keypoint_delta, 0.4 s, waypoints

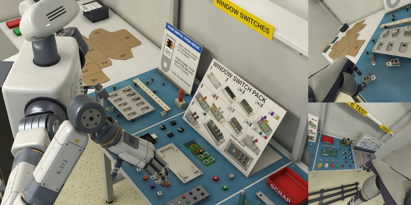R -36 847 782, 0 100 0, 100 0 -5, 96, tips 15 -12 123, 21 106 124, 4 106 125, -13 107 122, -28 104 102. L -309 1352 1672, 0 100 6, -1 6 -100, 12, tips 15 -28 124, 15 -66 126, 6 -43 74, -10 -40 66, -21 -39 60. Base. Camera 1392, 0 63 78, 100 0 0

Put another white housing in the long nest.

R500500501 L505516501500499505500500496t500501500i500500499m500500500r500500500l500500500 B500500500
